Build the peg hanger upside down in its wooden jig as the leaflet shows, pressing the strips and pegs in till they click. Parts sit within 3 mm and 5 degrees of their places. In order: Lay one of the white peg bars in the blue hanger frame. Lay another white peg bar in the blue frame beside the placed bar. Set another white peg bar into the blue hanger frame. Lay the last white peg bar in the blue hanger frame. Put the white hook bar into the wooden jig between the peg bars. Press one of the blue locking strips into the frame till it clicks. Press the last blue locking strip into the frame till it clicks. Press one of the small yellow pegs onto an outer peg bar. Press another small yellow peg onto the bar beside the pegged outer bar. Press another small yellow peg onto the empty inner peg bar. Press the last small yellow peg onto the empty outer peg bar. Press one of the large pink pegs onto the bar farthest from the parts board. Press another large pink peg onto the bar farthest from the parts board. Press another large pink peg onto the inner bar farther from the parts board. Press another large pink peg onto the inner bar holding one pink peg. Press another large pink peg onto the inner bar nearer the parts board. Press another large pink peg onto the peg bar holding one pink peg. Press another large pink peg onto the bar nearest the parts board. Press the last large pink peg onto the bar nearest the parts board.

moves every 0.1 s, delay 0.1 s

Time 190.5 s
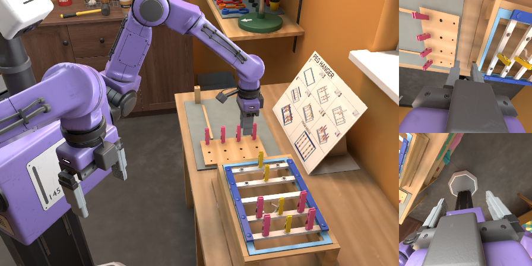C537 R452628371500600500450500413094e384590325 L531686499500600499515499401028e469579484

L496519571e520514522
L496523567e520516528
L496527562e518519533
L496530549e517519531
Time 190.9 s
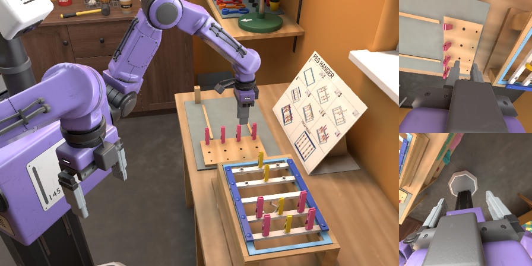C537 R452628371500600500450500413094e384590325 L531691519500600499514499401028e474582490

L498531536e516519526
L499527522e513515517
L500521511
L500513504
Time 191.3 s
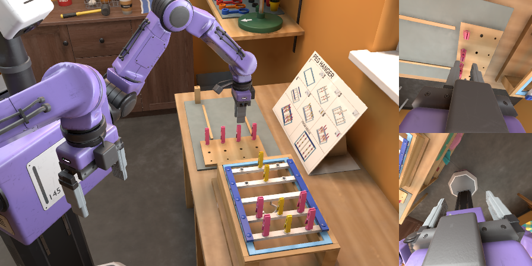C537 R452628371500600500450500413094e384590325 L530701532499600500514500401028e479588498

L500506501
hold
hold
L500504500
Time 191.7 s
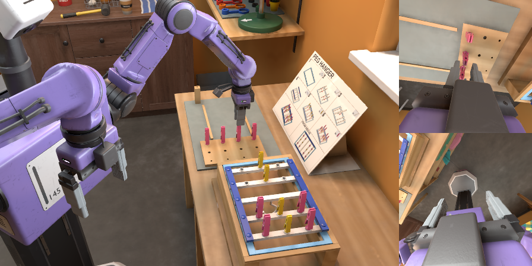C537 R452628371500600500450500413094e384590325 L530704533500600500514500401028e481590500

L500509500
L500517500
L500523500
L500525500
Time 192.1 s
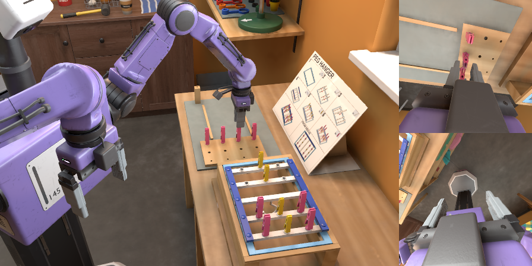C537 R452628371500600500450500413094e384590325 L530707533500600500514500401028e482591500

L500523500
L500518500500500499500
L499512500
L500507500
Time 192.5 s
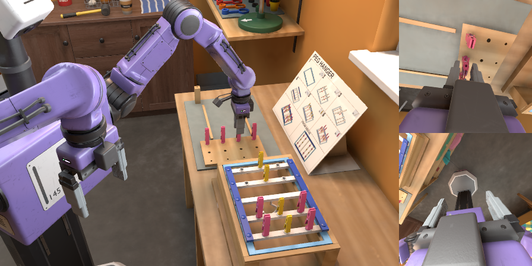C537 R452628371500600500450500413094e384590325 L530714533500600500514500401028e485595502

hold
hold
L500500500500500500472
hold
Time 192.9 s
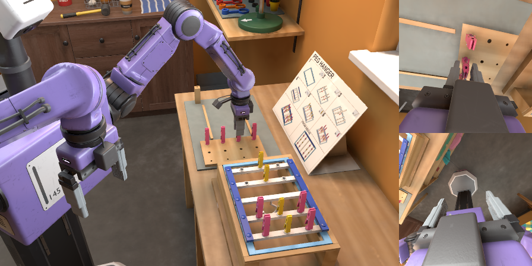C537 R452628371500600500450500413094e384590325 L530716533500600500514500401027e485596503

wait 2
L500499500
L500494500
L500487498
L503476492
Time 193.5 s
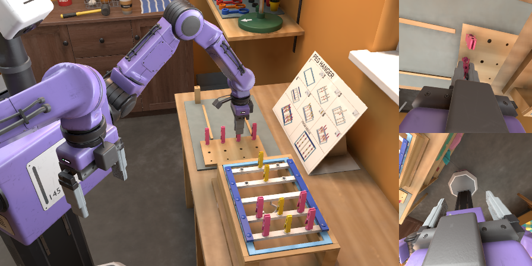C537 R452628371500600500450500413094e384590325 L530715533500600500514500401013e485595503

L506467483
L512462469
L517462455
L521465445
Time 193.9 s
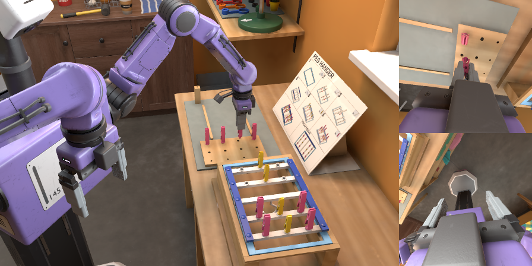C537 R452628371500600500450500413094e384590325 L532707529501600500514500401013e482591498

L522469441
L523472439
L523474438
L524474437
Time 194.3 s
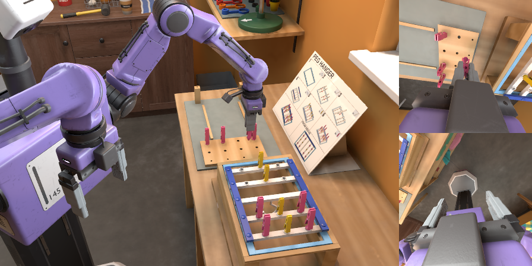C537 R452628371500600500450500413094e384590325 L538696511500600501514501401013e480586486

L524475436499499500500
L525476435
L525477435
L525479435
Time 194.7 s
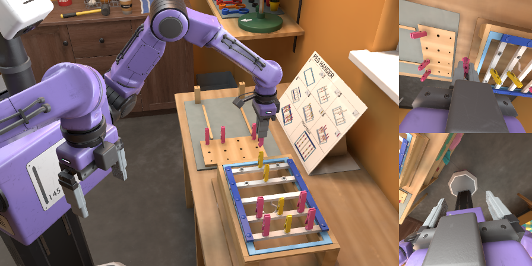C537 R452628371500600500450500413094e384590325 L545688491500600500515500401013e478585475

L524482435
L524487437
L522493441
L519503451
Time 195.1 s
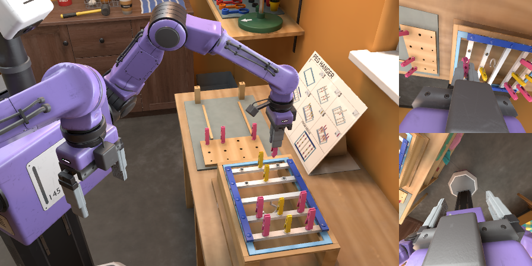C537 R452628371500600500450500413094e384590325 L553682471500600500515500401013e479587466

L514512463
L508516478
L504515489e507510491
L501510496
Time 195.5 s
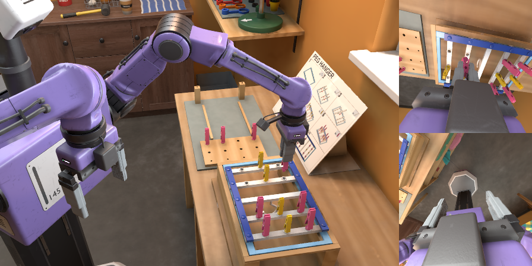C537 R452628371500600500450500413094e384590325 L558684457500600500515500401013e482592460

hold
hold
hold
hold
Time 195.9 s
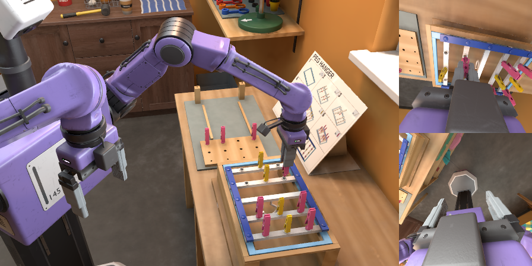C537 R452628371500600500450500413094e384590325 L558687456500600500515500401013e483593458

L500502501
L500503501
L500506500501500500500
L500509500
L500511500
